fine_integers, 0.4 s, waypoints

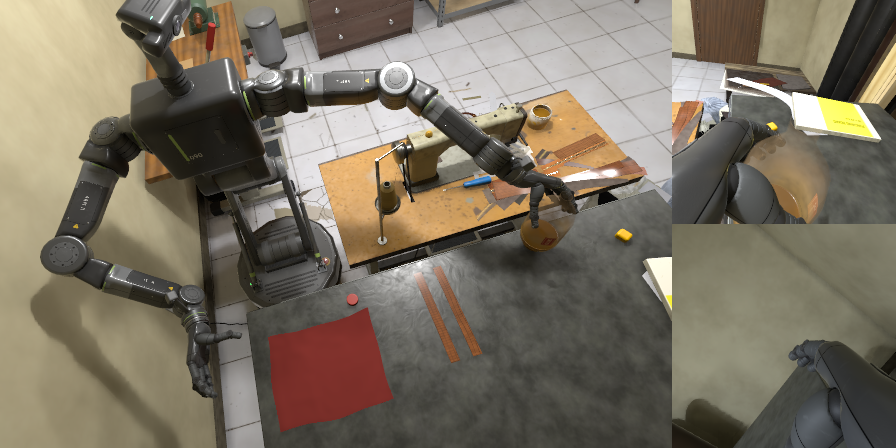R 625 -63 165, 59 81 7, 81 -59 3, 96, tips 15 -22 117, 21 115 118, 4 116 120, -13 117 116, -28 114 96. L 514 814 172, 76 5 -65, 7 -100 0, 89, tips 15 5 125, 21 -100 126, 4 -100 126, -13 -98 123, -27 -96 107. Camera 862 275 1039, -51 1 -86, 25 96 -14
62525,-6324,16510,-15855,-8404,-17250,9600,1510,-2181,11735,2088,11508,11841,398,11598,11962,-1255,11655,11622,-2806,11351,9558,51352,81444,17225,-28257,-991,-12994,8950,1481,479,12457,2092,-9956,12578,394,-9984,12577,-1293,-9798,12267,-2717,-9552,10675

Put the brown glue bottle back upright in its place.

62520,-6324,16501,-15849,-8397,-17256,9600,1523,-2287,11725,2103,11532,11789,398,11644,11962,-1252,11651,11627,-2852,11404,9515,51376,81420,17025,-28268,-1001,-12965,7391,1717,-3773,12407,2022,-7819,12884,404,-8454,12517,-1174,-9406,12306,-2746,-9708,10653
